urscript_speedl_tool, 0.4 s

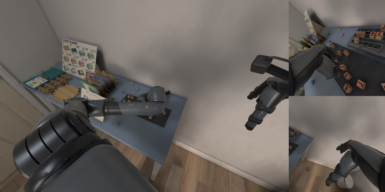R 294 239 181, 0 100 0, 65 0 76, 96, tips 17 -13 122, 29 106 123, 6 107 125, -18 107 121. L 7 563 457, 0 100 -1, 63 0 -77, 12, tips 17 -26 123, 25 -66 125, 6 -44 75, -13 -40 67. Camera 621, 0 72 70, 100 0 0

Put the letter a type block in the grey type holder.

speedl(in_tool([0.000, 0.000, 0.000, 0.00, 0.00, 0.00]), a=5) # right
rq_move(0) # right
set_thumb([0.000, 0.000, 0.000]) # right
set_index([0.000, 0.000, 0.000]) # right
set_middle([0.000, 0.000, 0.000]) # right
set_ring([0.000, 0.000, 0.000]) # right
speedl(in_tool([0.000, -0.009, 0.032, 0.00, 0.00, 0.00]), a=5) # left
rq_move(222) # left
set_thumb([0.000, 0.000, 0.000]) # left
set_index([0.000, 0.000, 0.000]) # left
set_middle([0.000, 0.000, 0.000]) # left
set_ring([0.000, 0.000, 0.000]) # left
